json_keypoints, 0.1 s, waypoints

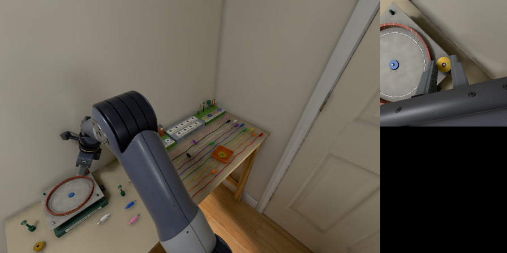R 618 134 869, 23 42 -88, 88 -47 0, 23. Base. Camera 6 96 1428, 59 -52 -62, -66 -75 0
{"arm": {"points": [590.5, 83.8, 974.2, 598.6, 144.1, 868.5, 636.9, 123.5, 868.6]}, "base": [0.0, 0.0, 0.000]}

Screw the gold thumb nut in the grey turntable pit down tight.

{"arm": {"points": [576.6, 94.4, 974.5, 605.2, 146.2, 868.8, 628.9, 122.6, 868.9]}, "base": [0.2, -0.3, 0.000]}
